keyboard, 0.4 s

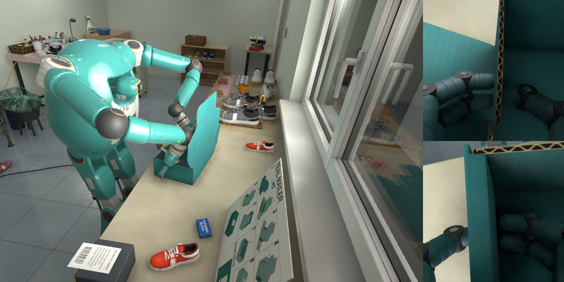R -168 701 914, -39 91 13, 33 1 94, 11, tips 0 -15 129, 12 13 129, -12 14 129. L -7 692 1132, 60 78 -20, -32 0 -95, 0, tips 0 9 128, 12 -6 130, -12 -5 131. Base. Camera 1476, 3 49 87, 100 -6 0

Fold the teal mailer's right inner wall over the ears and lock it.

R> z6 thumb 0 -7 1 index 0 7 0 middle 0 7 0 L> index 0 1 -1
